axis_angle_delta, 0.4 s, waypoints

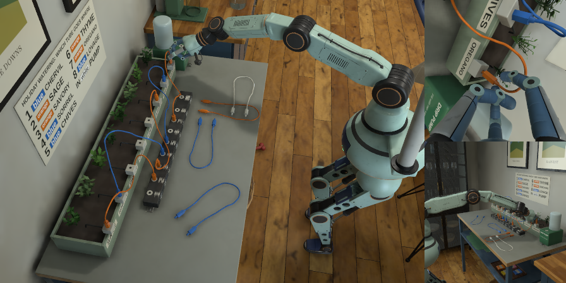R 835 -189 972, 81 17 -57, 57 1 82, 27, tips 0 26 109, 17 9 146, -17 10 147. Base. Camera 417 1136 2072, 11 -63 -77, -98 -18 1

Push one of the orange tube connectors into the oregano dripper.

position: 0.1 0.0 0.2; gripper: 2.5; thumb: 0.0 0.1 -0.1; index: -0.4 -0.1 0.1; middle: 0.4 -0.2 0.1
base: 0.0 0.0 0.0
